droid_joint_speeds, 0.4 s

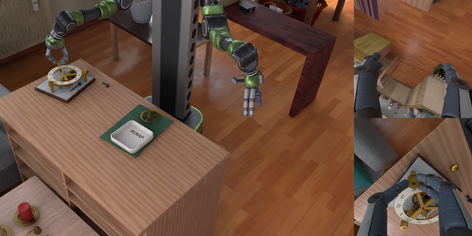R joints 15 -3 99 -23 -63 -143, 478 -369 884, -1 0 -100, -67 74 1, 15, tips 0 -17 144, 12 15 145, -12 16 146. L joints 41 35 73 -29 -110 -44, 532 686 1057, 33 34 -88, -94 6 -33, 126, tips 0 75 145, 12 -74 147, -12 -74 147. Torso joints 746. Base. Camera 1766 919 2073, -68 -31 -67, -45 89 4

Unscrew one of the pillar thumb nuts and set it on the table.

[-0.04, 0.02, -0.02, -0.19, -0.10, 0.32, 0.84, 0.000, -0.036, 0.012, 0.000, 0.025, 0.007, 0.000, 0.031, 0.009, 0.00, 0.00, 0.00, 0.00, 0.00, 0.00, 0.00, 0.000, 0.000, 0.000, 0.000, 0.000, 0.000, 0.000, 0.000, 0.000, 0.000, 0.000, 0.000, 0.000]
